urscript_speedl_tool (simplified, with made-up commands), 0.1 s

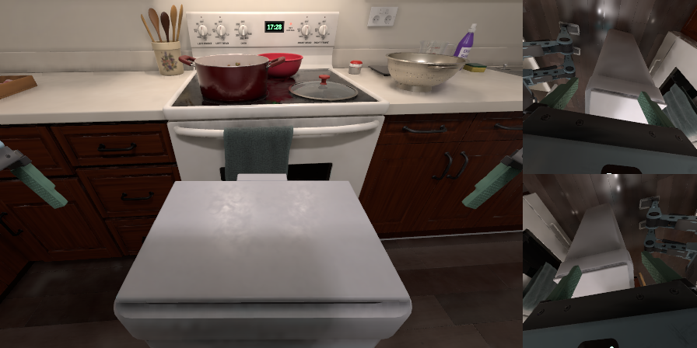R 320 229 195, -32 95 0, 0 0 -100, 108. L -314 232 198, 32 95 0, 1 0 100, 108. Base. Head 0 35. Camera 1177, 0 58 82, 100 0 0

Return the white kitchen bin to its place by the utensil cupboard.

right: speedl(in_tool([-0.004, -0.082, 0.073, -0.02, -0.53, 0.01]), a=5)
right: rq_move(4)
left: speedl(in_tool([-0.011, 0.074, 0.073, -0.01, -0.61, 0.00]), a=5)
left: rq_move(6)
set_base([0.000, 0.000, 0.00])
set_head([0.00, 0.00])
